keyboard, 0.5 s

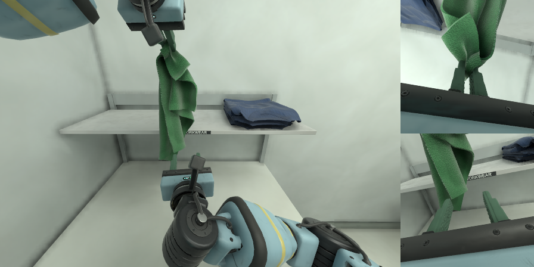R -38 226 352, -11 -4 99, 99 -1 11, 56. L -80 -64 424, 8 47 88, -100 0 9, 10. Base. Head 0 23. Camera 1446, 0 39 92, 100 0 0

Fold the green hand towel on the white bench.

R> a23 r2 e3 L> x4
